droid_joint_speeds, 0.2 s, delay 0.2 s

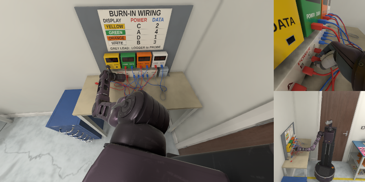R joints 43 10 74 70 -83 -65 116, 311 -626 46, 15 -60 -79, -97 -25 0, 4, tips 13 28 104, 13 50 105, 6 38 53, -8 36 47, -19 35 43. Torso joints 695. Base. Head -78 52. Camera 66 -75 609, 13 -60 -79, -98 -21 0

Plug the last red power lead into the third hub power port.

[0.01, 0.04, -0.01, -0.08, -0.02, 0.00, 0.05, 1.00, 0.000, 0.000, 0.000, 0.001, -0.001, -0.006, 0.000, 0.000, 0.000, 0.000, 0.000, 0.000, 0.000, 0.000, 0.000, 0.000, 0.000, 0.000, 0.00, 0.00, 0.00]
